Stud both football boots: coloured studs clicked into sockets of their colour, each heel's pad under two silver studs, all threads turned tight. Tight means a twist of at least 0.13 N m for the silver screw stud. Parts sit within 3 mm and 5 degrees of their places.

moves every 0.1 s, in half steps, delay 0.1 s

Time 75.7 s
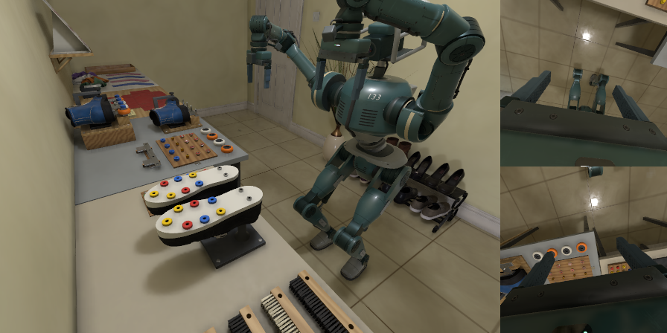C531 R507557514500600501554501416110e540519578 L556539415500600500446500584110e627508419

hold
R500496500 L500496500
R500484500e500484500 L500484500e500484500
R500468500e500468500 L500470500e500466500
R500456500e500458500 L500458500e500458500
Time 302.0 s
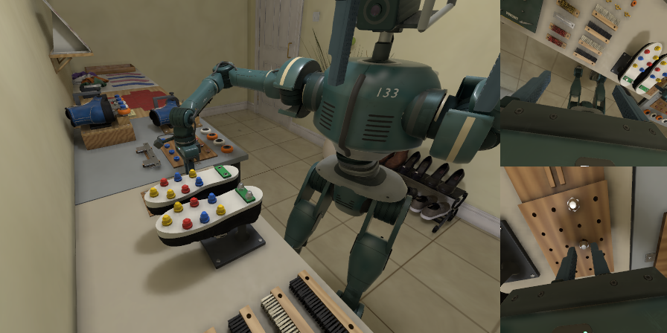C531 R446619433500600500446500584026e475544500 L533511308500600500426500568110e601481330

R498530501
R500530500500502500500
R500522500
hold
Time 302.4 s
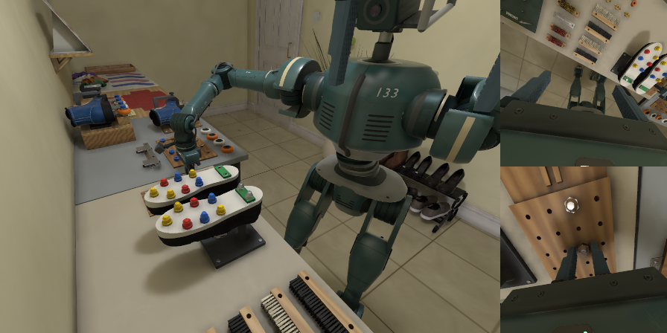C531 R446624433500600500447500585026e474545499 L533511308500600500426500568110e601481330

hold
R500500500
hold
R500500500500500500474
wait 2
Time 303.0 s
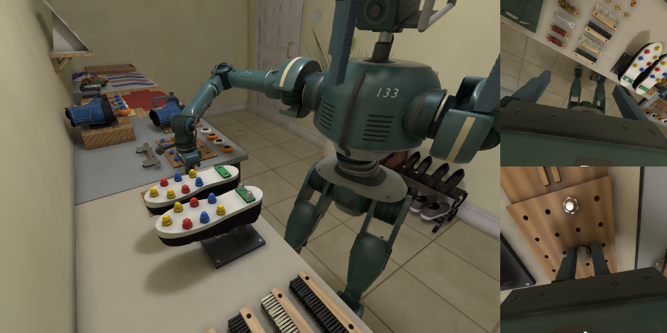C531 R446625433500600500447500585017e474545499 L533511308500600500426500568110e601481330

hold
R500498500
R500482500
R500462500500496500500
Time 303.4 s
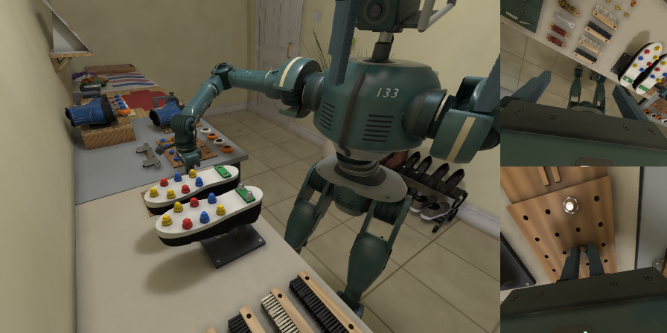C531 R446623433500600500447500585016e474545499 L533511308500600500426500568110e601481330

R502446499500484500500
R503436498500472500500
R507430492500466500500
R512428486500464500500
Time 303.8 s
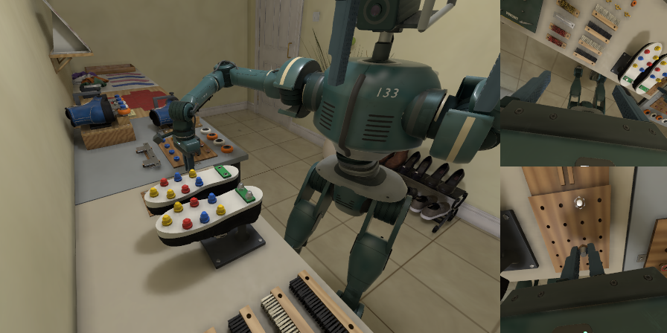C531 R447609432500600500432500574016e476543501 L533511308500600500426500568110e601481330

R517430480500464500500
R523434475500464500500
R527438469500464500500
R531442464500464500500
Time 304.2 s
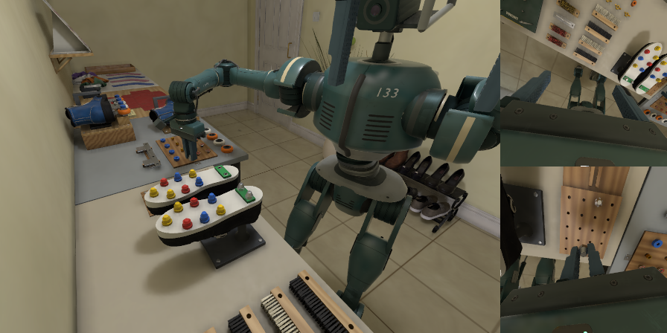C531 R451595427499600500415500552016e474543499 L533511308500600500426500568110e601481330

R534450459502466499500
R537456457500466500500
R541458451499464498500e471496459 Le502500499
R544464449499464498500
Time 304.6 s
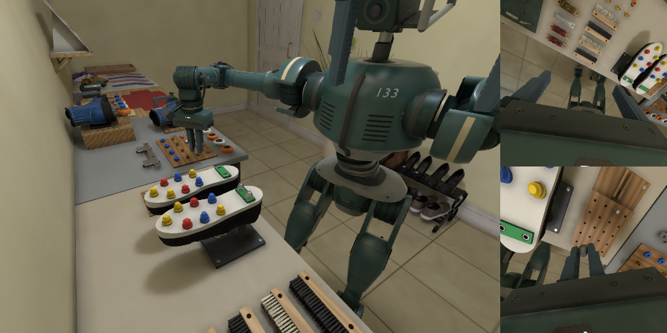C531 R460584417500600500404500528016e468543491 L533511308500600500426500568110e601481330

R545470446500466500500
R546476448500466500500
R547480447500466500500
R546486445500466500500
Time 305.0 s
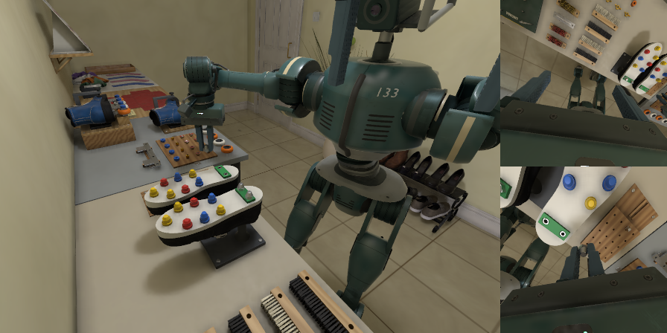C531 R470578406500600500400500501016e462543478 L533511308500600500426500568110e601481330

R545494446500464500500
R543500450499464498500
R536508458499466498500
R525514471500466500500
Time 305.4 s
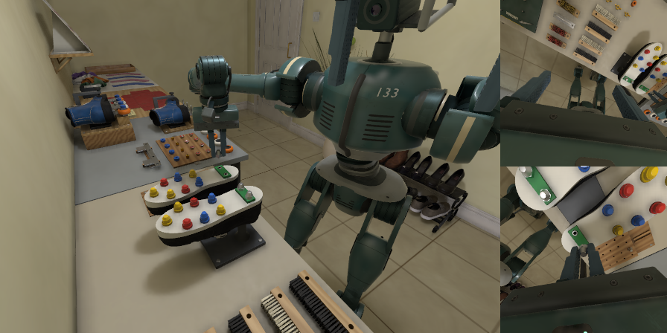C531 R479578395500600500403500474016e457543464 L533511308500600500426500568110e601481330

R514516485500464500500
R505512494500460500500
R502508499499436498500e500498500
R500506500499408498500
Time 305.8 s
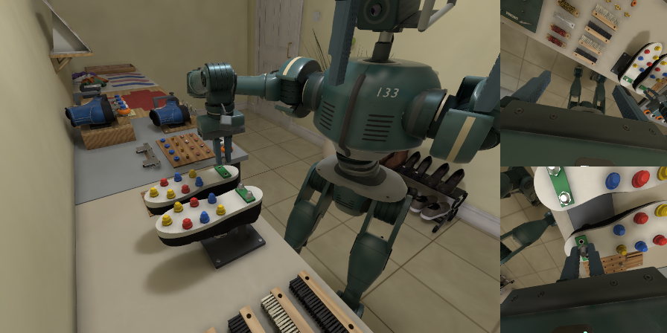C531 R481581393500600500419500441016e457544462 L533511308500600500426500568110e601481330

R500504500498396501500
R500504500498392501500
R500504500500394500500
R498504501500394500500
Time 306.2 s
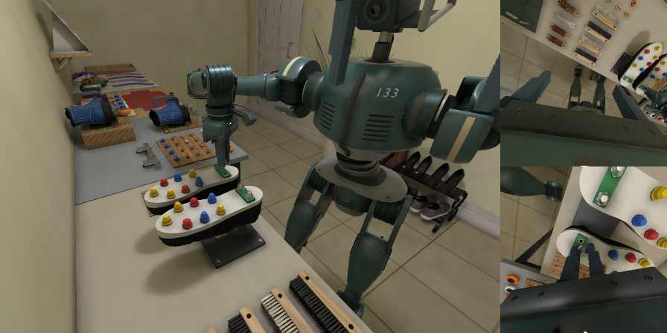C531 R481582393500600500476500403016e457545462 L533511308500600500426500568110e601481330

R498504501500392500500e500502503
R500504500500392500500
R500502500500392500500
R500504500500400500500
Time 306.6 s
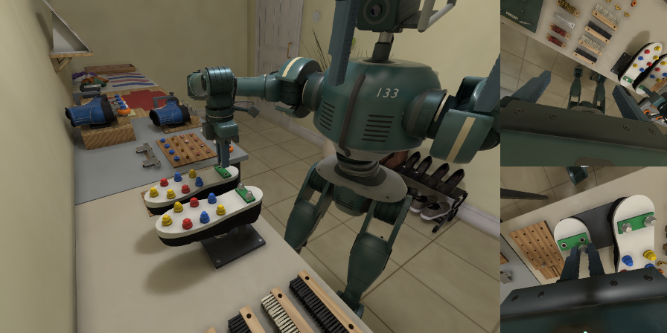C531 R481583393500600500563500422016e457546461 L533511308500600500426500568110e601481330

R500502500500438500500
R500500500500478500500
hold
hold
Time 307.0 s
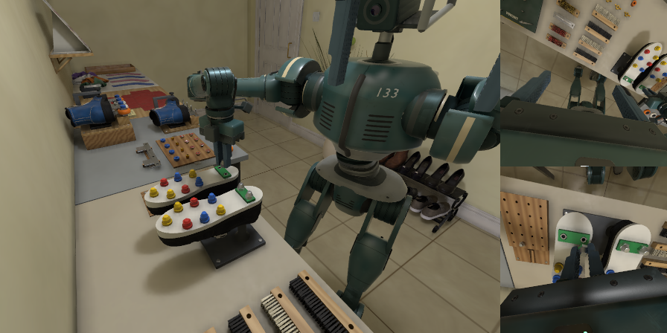C531 R481583393500600500582500443016e457547461 L533511308500600500426500568110e601481330

R504504502
R506510505
R504520505
R501526502
R500522500499500498500
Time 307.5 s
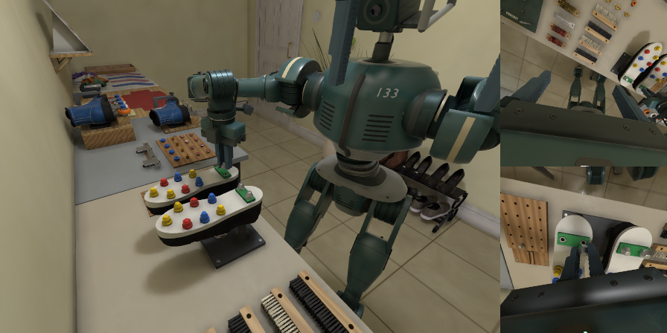C531 R482586393500600500582500443016e457548462 L533511308500600500426500568110e601481330

R500514500e502498506
R500508500
R500506500498508501500
R500506500500544500500
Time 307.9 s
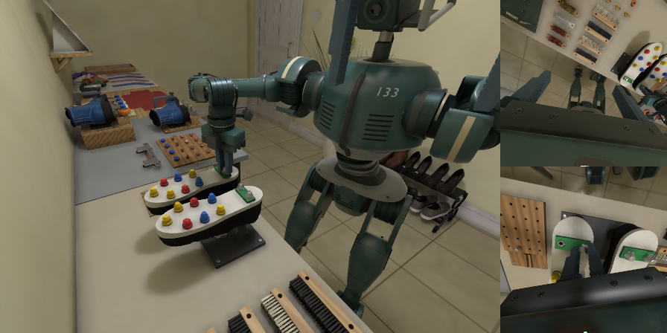C531 R482589393500600500582500442016e457548463 L533511308500600500426500568110e601480329

R500502500502584499500
R500502500502604499500
R500502500502606499500
R500502500502606499500
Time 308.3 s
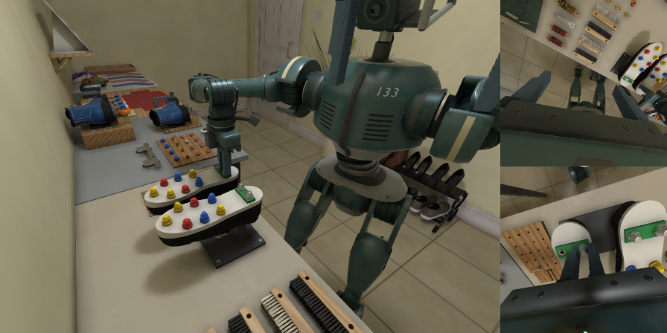C531 R482589394500600500533500406016e457549464 L533511308500600500426500568110e601480329

R502502499502608499500e500494497
R502502499502608499500
R502502499500608500500
R502502499500606500500
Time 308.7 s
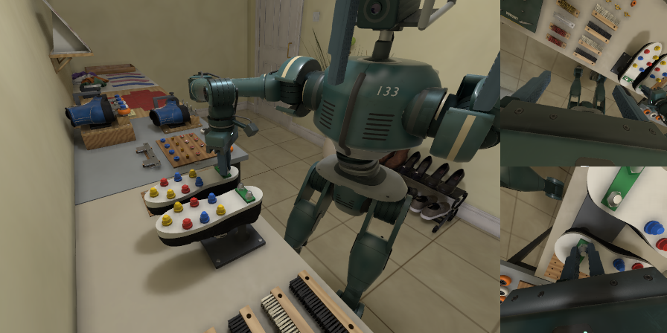C531 R482589394500600500454500411016e457548464 L533511308500600500426500568110e601480329

R500502497502606499500
R500502497502606499500
R500502497500608500500
R500502497500606500500e500494497
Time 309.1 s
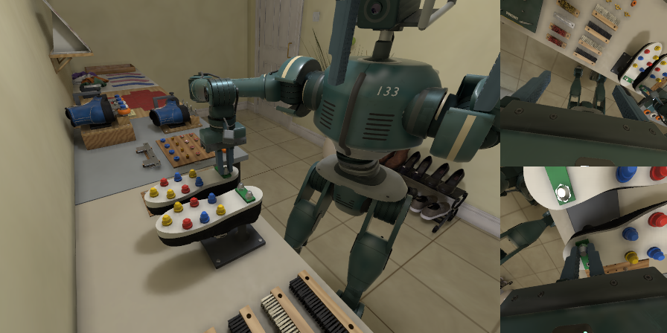C531 R482589394500600500404500472016e458548464 L533511308500600500426500568110e601480329

R499502496500608500500
R499502496500606500500
R499502496502606499500
R499502496502608499500
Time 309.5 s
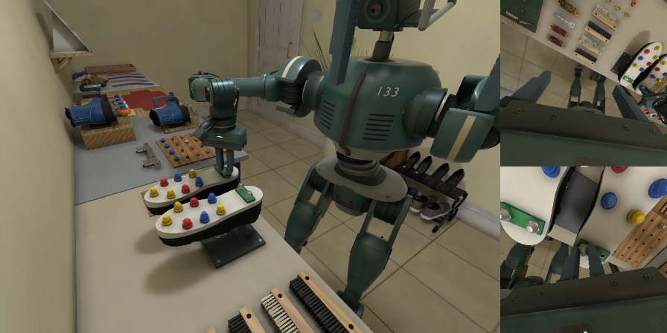C531 R482589394500600500413500549016e457548464 L533511308500600500426500568110e601480329

R498502497500608500500
R498502497500606500500e500494503
R498502497500608500500
R498502497500608500500
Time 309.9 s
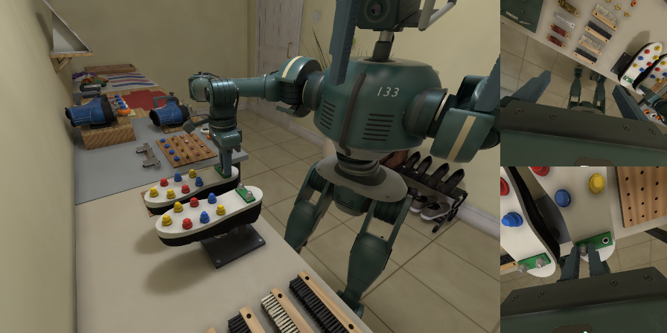C531 R483589394500600500476500597016e457547464 L533511308500600500426500568110e601481330

R496502498502606499500
R496502498502608499500
R496502498503600500500
R497498500501564502500
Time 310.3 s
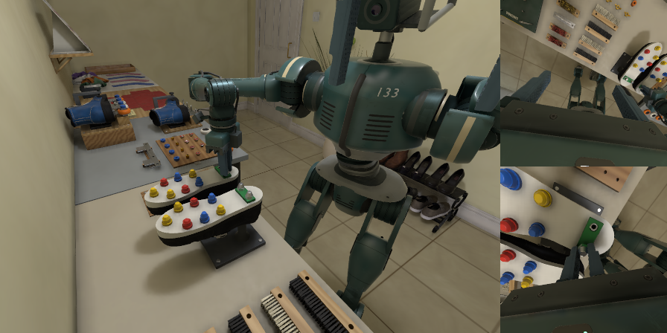C531 R483589393500600499553500585016e457548464 L533511308500600500426500568110e601481330

R497494500
R497492500
hold
hold
R497492500500500500510
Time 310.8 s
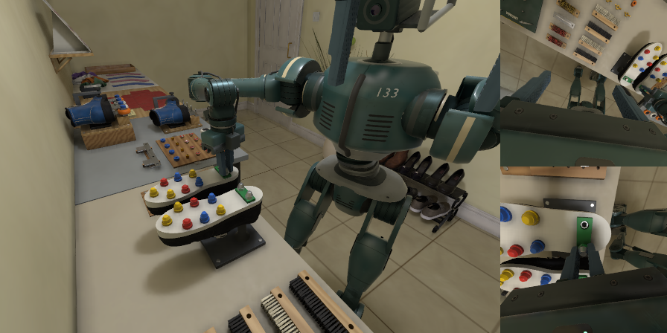C531 R482589393500600500567500574016e457548464 L533511308500600500426500568110e601481330

hold
hold
hold
R500502500500476500500
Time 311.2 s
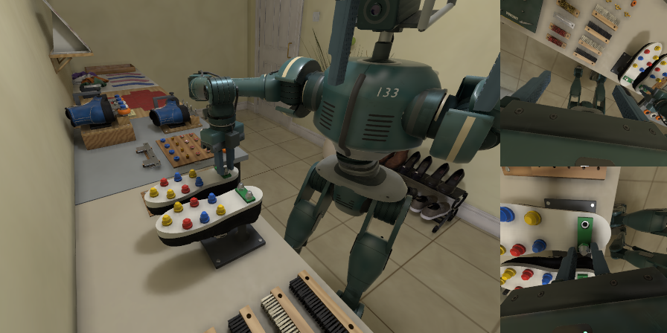C531 R482588393500600500567500574026e457547464 L533511308500600500426500568110e601481330

R500502500500434500500e500496497
R500502500498406501500
R500502500498396501500
R501502502500394500500
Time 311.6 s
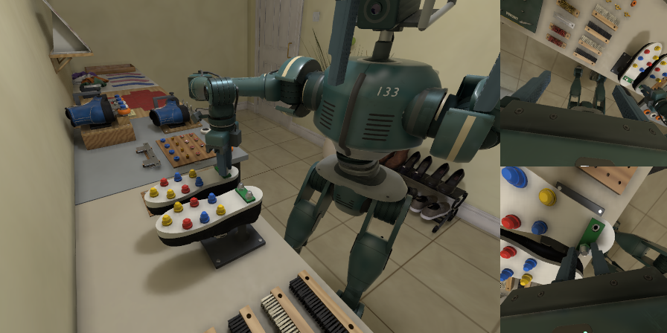C531 R482589393500600500511500599026e457547464 L533511308500600500426500568110e601480329

R502502499500394500500
R502502499498394501500
R500500500498394501500e500496503
R498500501500394500500
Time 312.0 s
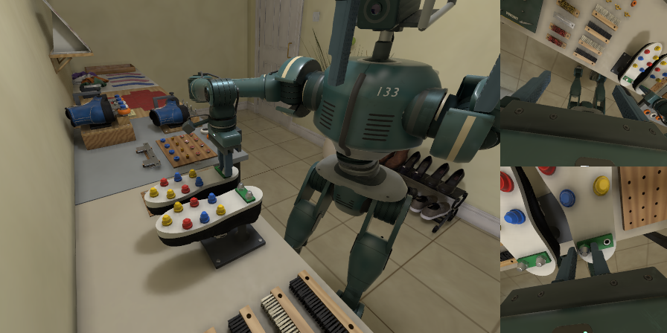C531 R482589393500600500436500577026e457548463 L533511308500600500426500568110e601480329

R500500500500394500500
R500500500499396498500
R501502502498394501500
R500502500498394501500
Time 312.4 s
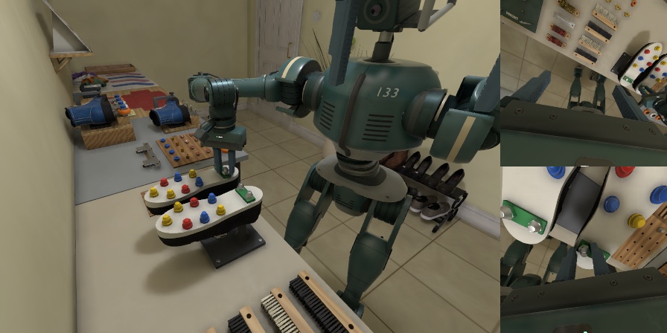C531 R482589393500600500400500507026e457548463 L533511308500600500426500568110e601481330

R500500500500394500500e500496497
R500500500500394500500
R500500500497394500500
R500500500499394498500
